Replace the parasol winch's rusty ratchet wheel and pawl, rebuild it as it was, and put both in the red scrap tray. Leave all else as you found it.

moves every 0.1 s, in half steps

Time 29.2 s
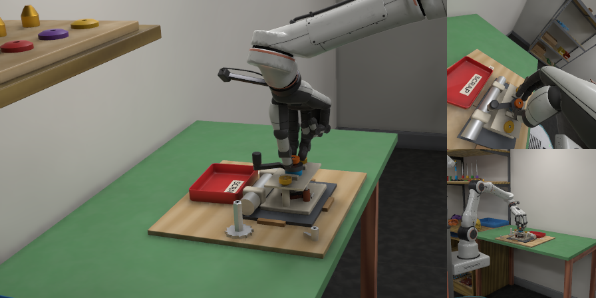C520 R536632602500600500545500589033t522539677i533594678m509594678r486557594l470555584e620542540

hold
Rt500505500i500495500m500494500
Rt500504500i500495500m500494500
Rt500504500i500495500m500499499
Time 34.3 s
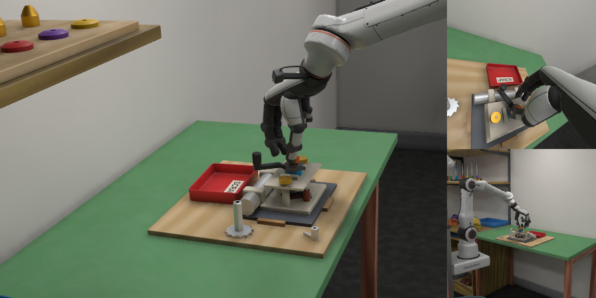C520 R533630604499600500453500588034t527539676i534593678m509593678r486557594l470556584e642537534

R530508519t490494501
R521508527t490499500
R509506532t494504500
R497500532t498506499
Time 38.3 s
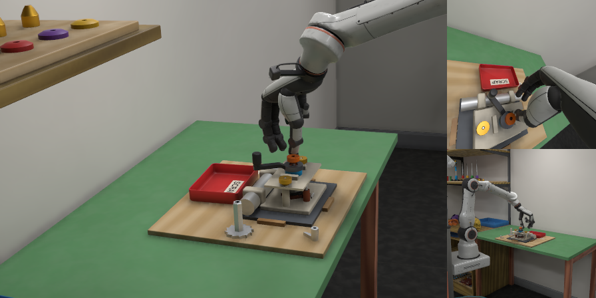C520 R531631613500600500452500588030t515542676i534593678m509593678r486557594l470556584e638538537

R488498497t507501500
Rt507498501
Rt503497501
hold
Rt501496501
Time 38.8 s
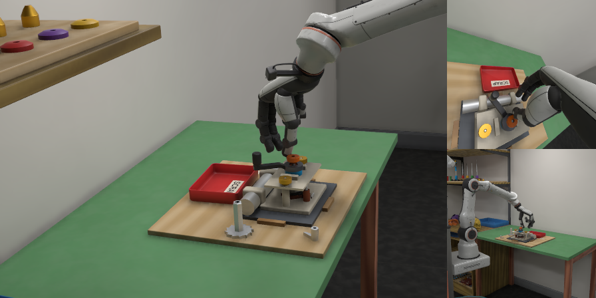C520 R530631612500600500452500588029t522543676i534593678m509593678r486557594l470556584e637538537

R499498496t500495501
R491494487
R486492477t500494501
R493496469
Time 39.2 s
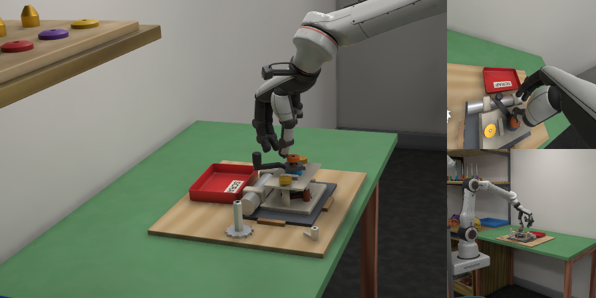C520 R528629609500600500452500588030t523543676i534593678m509593678r486557594l470556584e636538537

R504502466t499493501
R519508470t499491502
R530512482t497490502
R535508496
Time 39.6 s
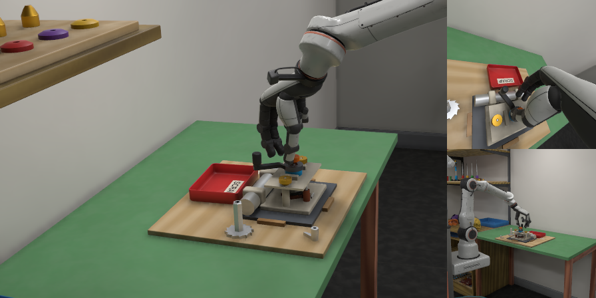C520 R531631604500600500453500588036t526536677i534593678m509593678r486557594l470556584e640538534

R534504506t494496501
R527500514t494500500
R520498523t494503499
R512498529t496506499
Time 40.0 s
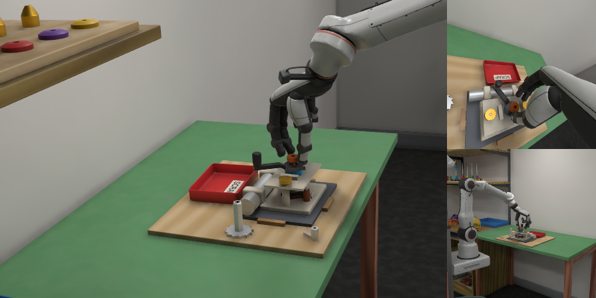C520 R536631607500600500453500588041t520531678i534593678m509593678r486557594l470556584e643537533

R503498532t497508498
R490498528t499509498
R479498521t502510498
R472496511t504508499
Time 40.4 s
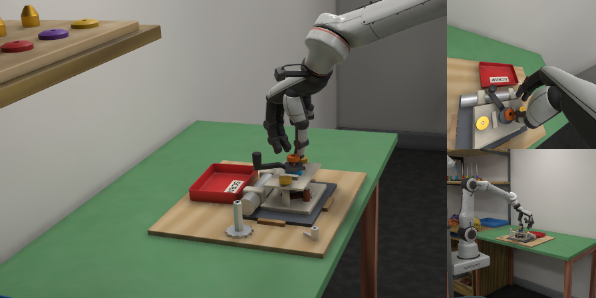C520 R535631612500600499452501588035t515537676i534593678m509593678r486557594l470556584e640538535

R469492499t506507499
R470490487t507503500
R476490474t507499501
R489494467t503497501
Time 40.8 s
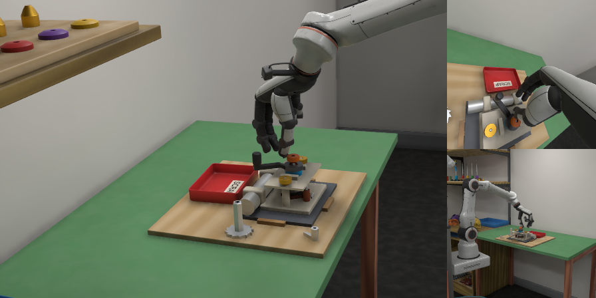C520 R528629609500600500452500588028t522545676i534593678m509593678r486557594l470556584e636538537

R503500468t500495501
R518506474t499494501
R530510484500502500500t497493501
R531508488500516500500t496494501
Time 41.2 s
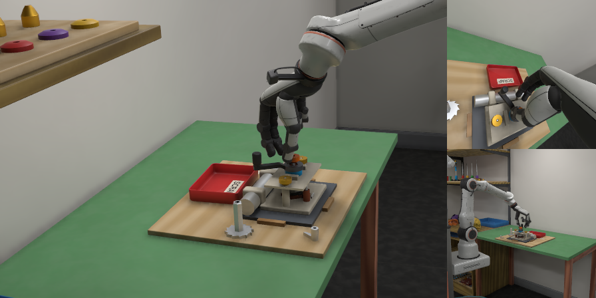C520 R531630604499600500455500589032t527540676i534593678m509593678r486557594l470556584e640538534

R528504489498530499500t493495501
R524502490501536498500
R519498491501534498500t498501500
R512498493501520498500t501502500
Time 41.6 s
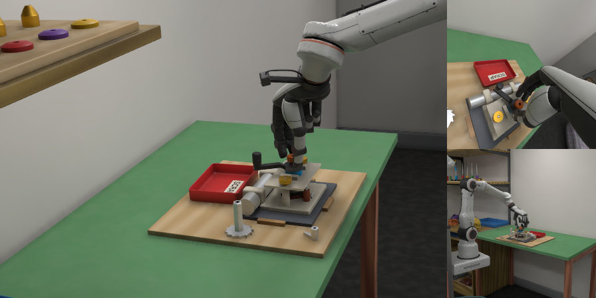C520 R536631602499600500478500598035t520537677i534593678m509593678r486557594l470556584e640538534

Rt501503500
Rt501502500
R500498500498500499500
hold
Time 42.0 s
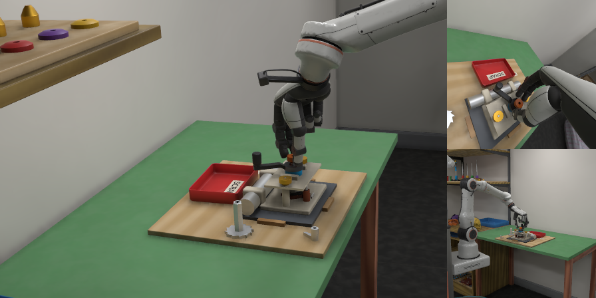C520 R536631601500600500479500598033t521539677i534593678m509593678r486557594l470556584e640538534

R502500501
hold
hold
R502498501
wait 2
Rt501506500i500496501m500495500
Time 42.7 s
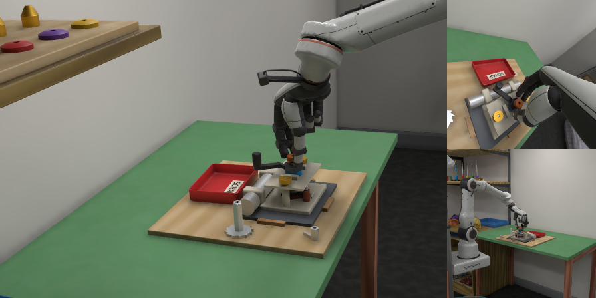C520 R536631602500600500479500598033t521539677i534593678m509593678r486557594l470556584e640538534

R502500501
Rt500506500i500495500m500494500
Rt500505500i500493500m500495500
Rt500505500i500493500m500495500
